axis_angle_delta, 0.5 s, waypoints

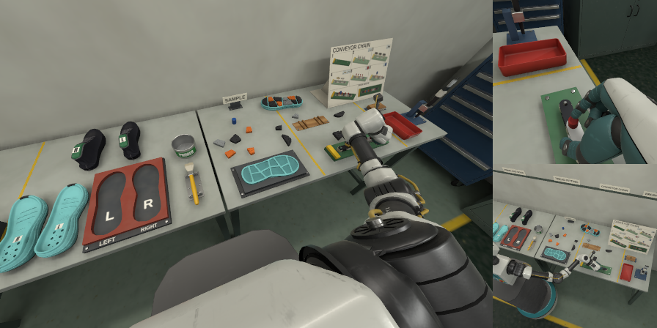R 395 -772 62, 45 -34 -82, -60 -80 1, 16, tips 15 27 124, 15 72 126, 7 44 74, -10 40 66, -21 39 59. Base. Camera 79 -28 602, 53 -21 -82, -35 -94 1

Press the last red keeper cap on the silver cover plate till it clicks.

position: -0.1 0.3 -2.4; rotation: 1.00 0.04 -0.08 2.2; gripper: 1.2; thumb: 0.0 0.0 0.0; index: -0.2 -0.8 -0.1; middle: 0.0 0.0 0.0; ring: 0.0 0.0 0.0; little: 0.0 0.0 0.0
base: 0.0 0.0 0.0
